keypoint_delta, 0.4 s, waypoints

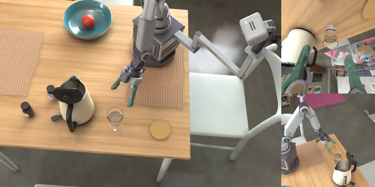R -21 1157 616, -35 84 -42, 61 -13 -78, 100. Camera 1351, 4 88 48, 100 -5 0

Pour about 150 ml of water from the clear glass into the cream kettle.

R551555480459463515442487500
